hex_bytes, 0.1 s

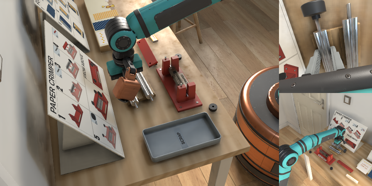R -97 733 737, 0 100 0, 94 0 34, 25. Camera 765, -5 72 69, 100 7 0

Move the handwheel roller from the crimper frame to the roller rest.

800800800800800800ABD
